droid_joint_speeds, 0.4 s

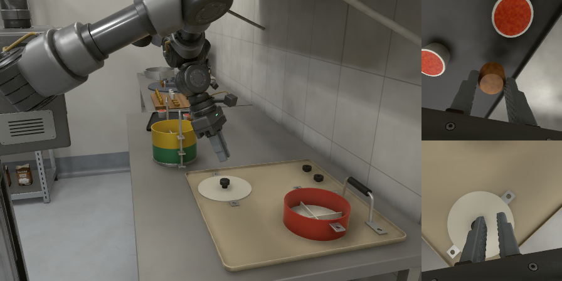R joints 120 23 -127 126 -72 -7 48, 497 -265 123, 30 -26 -92, -66 -75 -1, 16. L joints 102 18 -136 55 -70 37 -64, 625 337 58, -17 3 -99, -17 -99 0, 35. Torso joints 727. Base. Camera 133 -1055 484, 36 87 -35, 92 -38 0

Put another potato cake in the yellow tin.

[0.00, -0.01, 0.00, -0.01, 0.00, 0.01, 0.00, 0.86, 0.32, -0.03, 0.19, 0.64, -0.09, -0.15, -0.08, 0.69, 0.000, 0.000, 0.000, 0.000]
